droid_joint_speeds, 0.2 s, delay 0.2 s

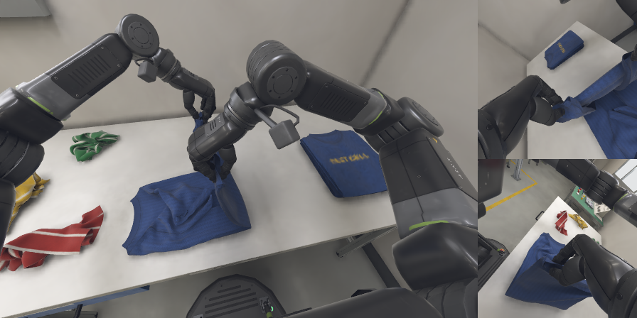R joints 90 35 -64 121 102 -75 -2, 320 -13 1071, 0 0 -100, 0 100 0, 2, tips 15 30 124, 21 47 125, 5 47 125, -13 47 122, -28 49 109. L joints 97 19 -75 70 109 -76 -35, 530 -6 1072, 0 0 -100, -5 100 0, 1, tips 15 -33 124, 21 -49 125, 4 -49 126, -12 -47 122, -27 -49 110. Torso joints 276. Base. Head -12 45. Camera 99 -16 1365, 65 -15 -74, -21 -98 1

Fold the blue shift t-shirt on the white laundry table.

[-0.01, 0.03, 0.01, 0.01, 0.01, 0.00, -0.01, 1.00, 0.000, 0.000, 0.000, 0.000, 0.000, 0.000, 0.000, 0.000, 0.000, 0.000, 0.000, 0.000, 0.000, 0.000, 0.000, 0.00, -0.02, 0.00, -0.01, 0.00, 0.00, 0.01, 1.00, 0.000, 0.000, 0.000, 0.000, 0.000, 0.000, 0.000, 0.000, 0.000, 0.000, 0.000, 0.000, 0.000, 0.000, 0.000, 0.000, -0.007, 0.146, 0.00, 0.00, 0.00]
